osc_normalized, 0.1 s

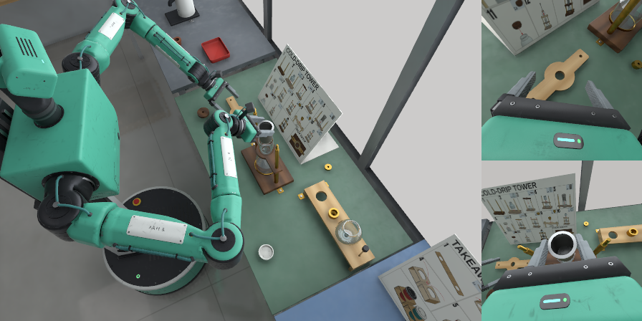R 643 28 302, 75 24 -61, 31 -95 1, 56. L 547 359 59, 57 -46 -68, -63 -78 0, 104. Base. Camera 514 -610 1215, 2 50 -87, 98 -18 -8

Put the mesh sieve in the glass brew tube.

[-0.003, 0.006, -0.019, 0.000, 0.000, 0.000, 0.14, 0.000, 0.000, 0.000, 0.000, 0.000, 0.000, -0.88, 0.000, 0.000, 0.000]
